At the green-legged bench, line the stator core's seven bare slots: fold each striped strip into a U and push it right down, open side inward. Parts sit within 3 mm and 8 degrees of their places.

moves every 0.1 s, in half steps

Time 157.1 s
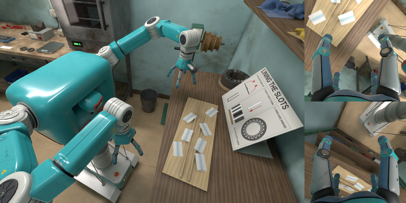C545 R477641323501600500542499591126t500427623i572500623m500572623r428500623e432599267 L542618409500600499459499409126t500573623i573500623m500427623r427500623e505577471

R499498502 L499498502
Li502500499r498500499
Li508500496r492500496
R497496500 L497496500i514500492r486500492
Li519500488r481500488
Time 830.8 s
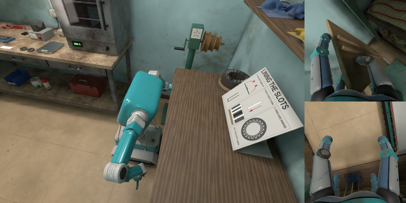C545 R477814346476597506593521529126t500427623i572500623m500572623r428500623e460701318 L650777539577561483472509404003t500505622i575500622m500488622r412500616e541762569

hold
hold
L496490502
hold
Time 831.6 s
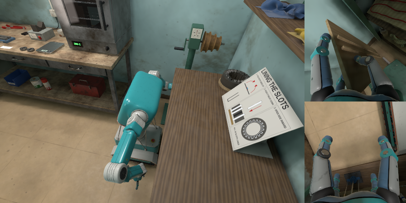C545 R477814346476597506593521529126t500427623i572500623m500572623r428500623e460701318 L649775539577561483472509404003t500505622i575500622m500488622r413500616e541762570

L493484502
L493484502
L493482502
L494482501
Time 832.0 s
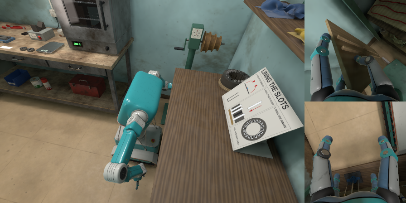C545 R477814346476597506593521529126t500427623i572500623m500572623r428500623e460701318 L648773539578561483472509404003t500505622i575500622m500488622r413500616e541762571

L494484501
L494482501
L494482501
L494482501
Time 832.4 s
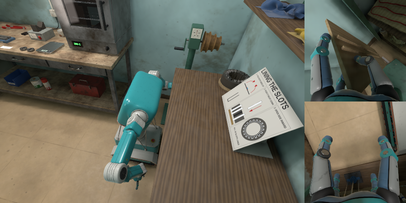C545 R477814346476597506593521529126t500427623i572500623m500572623r428500623e460701318 L647771539577561483472509404003t500505622i575500622m500488622r413500616e541761571

L494484501
L494484501
hold
L497488500
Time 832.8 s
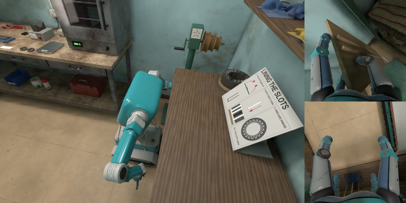C545 R477814346476597506593521529126t500427623i572500623m500572623r428500623e460701318 L647769539577561483472509404003t500505622i575500622m500488622r413500616e541761572

hold
hold
hold
L496490502
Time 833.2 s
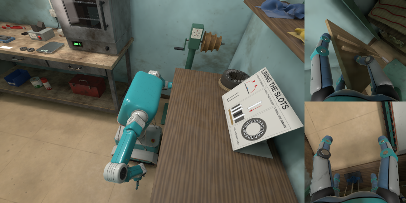C545 R477814346476597506593521529126t500427623i572500623m500572623r428500623e460701318 L647769539577561483472509404003t500505622i575500622m500488622r413500616e541761572

L494486501
L493484499
L493484499
L493486502
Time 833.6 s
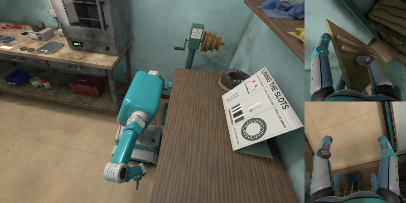C545 R477814346476597506593521529126t500427623i572500623m500572623r428500623e460701318 L646767539577561483472509404003t500505622i575500622m500488622r413500616e541761572

L493486502
L494484501
L493484499
L493484499
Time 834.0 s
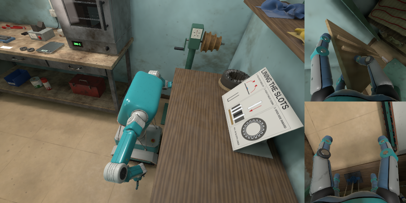C545 R477814346476597506593521529126t500427623i572500623m500572623r428500623e460701318 L645766539578561483472509404003t500505622i575500622m500488622r413500616e541760573

L492486501
L492486501
L492486501
L492486501
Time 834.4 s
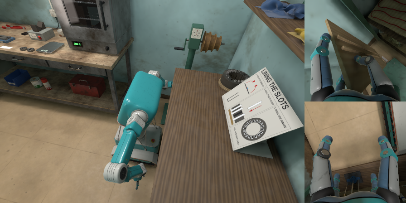C545 R477814346476597506593521529126t500427623i572500623m500572623r428500623e460701318 L644764540578561483472509404003t500505622i575500622m500488622r413500616e540760573

L493488499
L494490501
hold
hold
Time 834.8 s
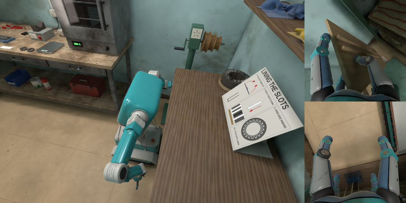C545 R477814346476597506593521529126t500427623i572500623m500572623r428500623e460701318 L643763540578561483472509404003t500505622i575500622m500488622r413500616e540760574

hold
L494490501
L492488501
L489486501
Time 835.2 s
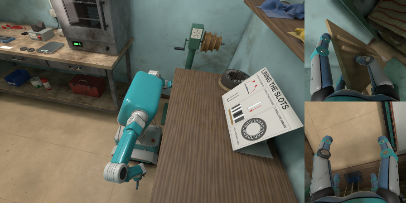C545 R477814346476597506593521529126t500427623i572500623m500572623r428500623e460701318 L642763540577561483472509404003t500505622i575500622m500488622r413500616e540760574

L490486502
L490486502
L490488502
L490488502
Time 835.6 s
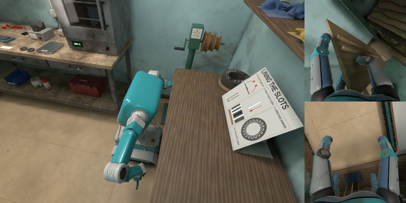C545 R477814346476597506593521529126t500427623i572500623m500572623r428500623e460701318 L640761540578561483472509404003t500505622i575500622m500488622r413500616e539760575

L490486502
L489486501
L489488501
L490490502
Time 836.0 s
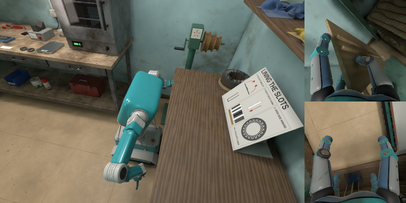C545 R477814346476597506593521529126t500427623i572500623m500572623r428500623e460701318 L639760540578561483472509404003t500505622i575500622m500488622r413500616e538760575

L489490504
L487488503
L489488501
L489488501
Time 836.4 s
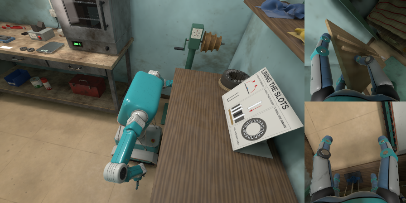C545 R477814346476597506593521529126t500427623i572500623m500572623r428500623e460701318 L637759541578561483472509404003t500505622i575500622m500488622r413500616e537760576

L490490502
L493492502
hold
hold
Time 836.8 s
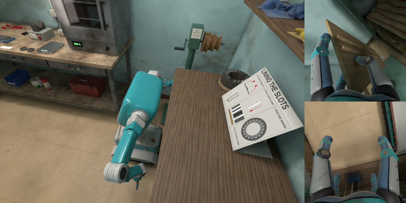C545 R477814346476597506593521529126t500427623i572500623m500572623r428500623e460701318 L636758541578561483472509404003t500505622i575500622m500488622r413500616e536760577

hold
hold
L497492500
hold
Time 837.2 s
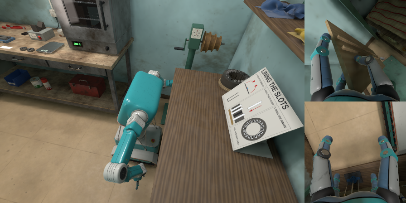C545 R477814346476597506593521529126t500427623i572500623m500572623r428500623e460701318 L636759541577561483472509404003t500505622i575500622m500489622r413500616e536760577

hold
hold
L501492498
L504492498
